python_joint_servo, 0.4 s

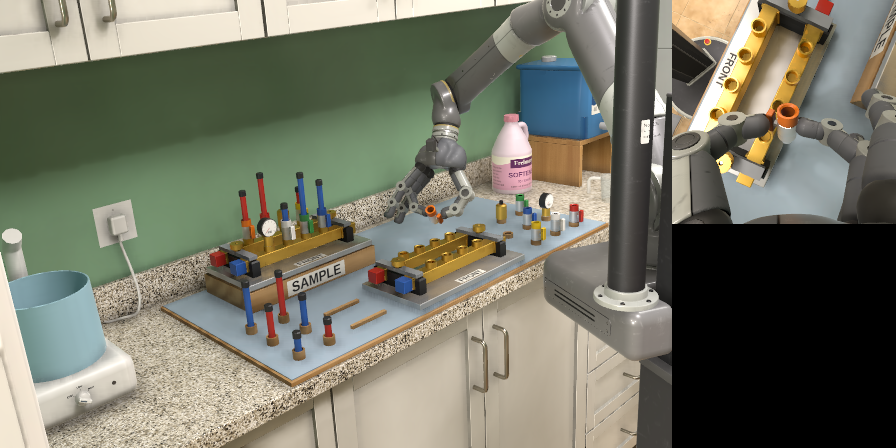R joints 2 34 19 94 -9 85 -63, 527 215 1005, -37 34 -86, 68 73 0, 27, tips 0 -28 159, 30 95 176, 0 22 160, -30 94 176. Torso joints 752. Camera -887 789 1502, 92 -23 -31, -27 -96 -9
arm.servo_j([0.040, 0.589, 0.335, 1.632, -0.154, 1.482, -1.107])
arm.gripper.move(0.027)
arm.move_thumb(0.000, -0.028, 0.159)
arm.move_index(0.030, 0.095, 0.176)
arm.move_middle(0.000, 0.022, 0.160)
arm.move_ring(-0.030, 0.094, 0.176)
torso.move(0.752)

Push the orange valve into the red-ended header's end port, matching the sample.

arm.servo_j([0.041, 0.878, 0.488, 1.404, -0.257, 1.990, -1.380])
arm.gripper.move(0.012)
arm.move_thumb(0.000, -0.013, 0.151)
arm.move_middle(0.000, 0.004, 0.152)
arm.move_ring(-0.030, 0.095, 0.176)
